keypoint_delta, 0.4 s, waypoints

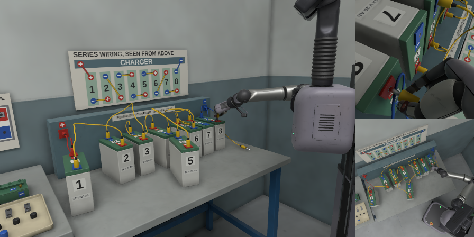R 212 305 1369, -13 60 79, -98 4 -19, 5, tips 12 25 104, 13 49 105, 6 38 52, -9 37 47. Base. Camera 503, -1 22 97, 100 4 0

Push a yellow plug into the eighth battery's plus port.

R500503501496501498506501500t504522492i505478489m500500500r500499500 B500500500
